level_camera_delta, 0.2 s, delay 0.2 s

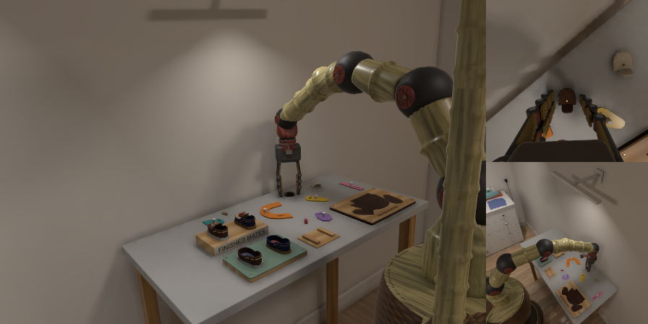R 142 536 1352, 0 100 -1, 100 0 0, 53. Base. Camera 559, -2 29 96, 100 7 0

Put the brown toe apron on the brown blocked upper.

R500501500501499501473 B500500500
